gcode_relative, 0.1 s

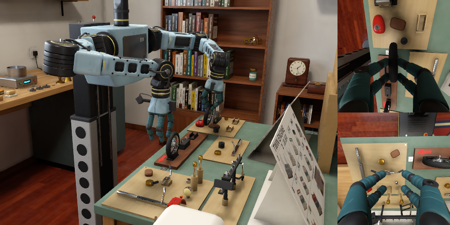R 357 -286 967, 0 0 -100, 1 100 0, 32, tips 19 -24 131, 19 24 131, -19 24 131, -19 -24 131. L 384 199 947, -15 1 -99, 99 0 -15, 11, tips 19 12 130, 19 -15 131, -19 -14 130, -19 13 130. Base. Camera 803 -1242 1370, -38 88 -29, 91 40 2

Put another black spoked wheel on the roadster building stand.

T1 G91 G1 X0.0 Y0.0 Z0.0 A0.0 B0.0 C0.0 S32.1
T2 G91 G1 X-5.2 Y-17.1 Z0.2 A0.0 B0.9 C0.0 S0.0
